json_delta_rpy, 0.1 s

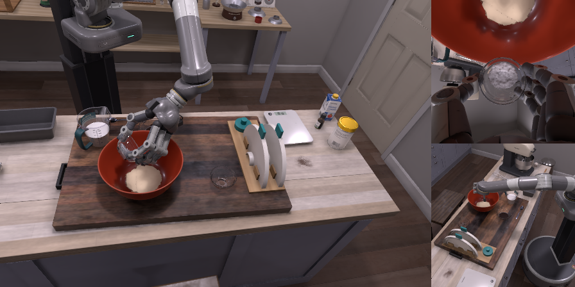R 701 -277 222, -11 -78 -62, 99 -13 0, 82, tips 0 -54 176, 30 46 178, 0 51 178, -30 38 177. Base. Camera 1213 -575 852, -41 56 -72, 72 68 12

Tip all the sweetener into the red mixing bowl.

{"arm": {"position": {"x": -0.1, "y": 2.7, "z": 2.0}, "rotation": {"roll": -3.7, "pitch": 0.7, "yaw": -0.1}, "grip": 0.44}}
